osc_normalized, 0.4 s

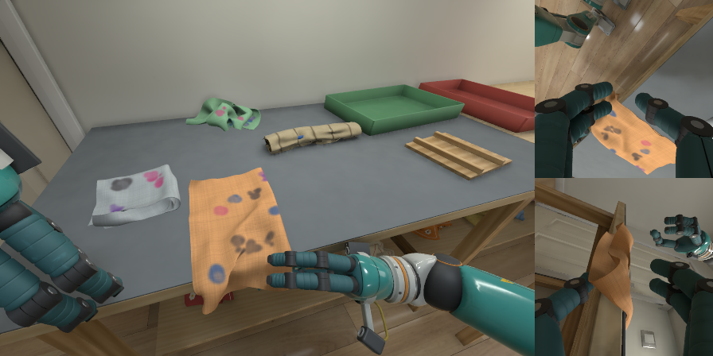R 338 -76 -8, 26 96 10, -42 2 91, 55, tips 0 -37 145, 12 36 147, -12 35 146. L 326 105 83, -10 -26 -96, 80 55 -23, 24, tips 0 21 146, 12 -20 147, -12 -20 146. Base. Head -15 38. Camera 192 -22 274, 76 -21 -62, -26 -97 0

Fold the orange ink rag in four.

[-0.015, 0.189, 0.013, 0.009, 0.025, 0.000, 0.15, 0.000, 0.008, 0.000, 0.000, -0.008, 0.000, 0.000, -0.008, 0.000, 0.000, 0.000, 0.000, 0.000, 0.000, 0.000, 0.61, 0.000, 0.000, 0.000, 0.000, 0.000, 0.000, 0.000, 0.000, 0.000, 0.000, 0.000, 0.000, 0.000, 0.000]
